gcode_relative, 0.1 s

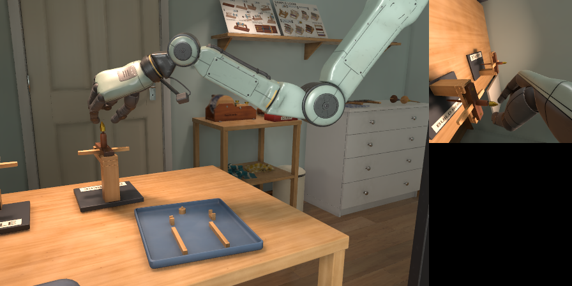R 819 -81 1009, 41 -59 -70, 87 49 9, 14, tips 19 33 148, 21 79 150, 8 52 89, -13 48 80. Base. Camera 641 797 1124, -10 -97 -20, -99 10 0

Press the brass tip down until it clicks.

G91 G1 X-3.6 Y-1.9 Z2.2 A0.0 B0.0 C0.0 S13.4
